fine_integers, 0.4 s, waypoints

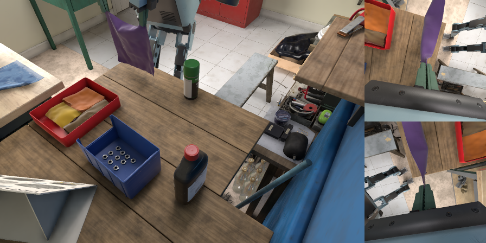R 420 -70 285, 6 17 -98, 96 -28 1, 2. L 479 147 291, -6 -24 -97, -97 24 0, 2. Base. Camera 1281 628 750, -61 -24 -75, -36 93 -1
42005,-6999,28505,-24214,-18238,-2325,177,47883,14747,29060,18111,-23177,2246,178,0,0,0

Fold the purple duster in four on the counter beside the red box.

41840,-7097,28835,-24218,-18324,-1918,0,47866,14757,28898,17671,-23427,2296,74,-2,0,3
